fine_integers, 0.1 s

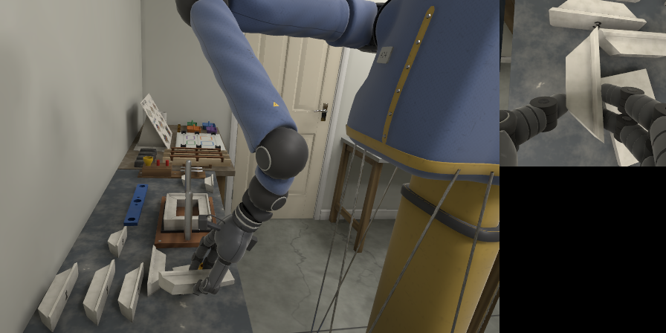R 616 138 81, 44 -19 -88, -10 -98 16, 28, tips 0 -25 176, 15 25 178, -15 25 178. Camera 671 725 551, -22 -92 -33, -97 20 9
61608,13788,8097,28805,-917,6844,2773,0,-2511,17642,1517,2515,17783,-1517,2509,17786

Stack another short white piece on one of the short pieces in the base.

58054,9690,10202,28757,-925,6814,1274,0,230,16482,1517,428,16996,-1517,324,17006
